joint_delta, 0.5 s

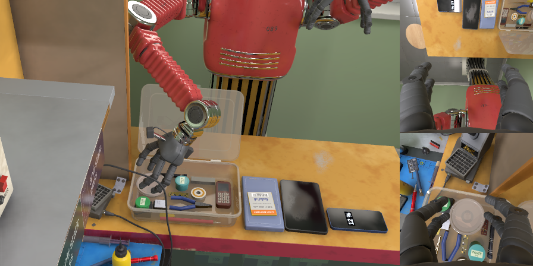R joints 107 24 -120 76 -101 89 39, 643 -293 81, 13 -56 -82, -98 -22 0, 68, tips 18 -42 147, 18 43 147, -18 44 147, -18 -43 147. L joints 144 35 -97 91 -49 110 -29, 419 169 454, 0 0 -100, 0 -100 0, 126, tips 18 74 147, 18 -74 147, -18 -74 147, -18 74 147. Torso joints 368. Camera 1526 -194 933, -79 3 -62, -3 100 8

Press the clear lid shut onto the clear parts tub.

R500500500500500500500484t500507500i500489500m500487500r500511500
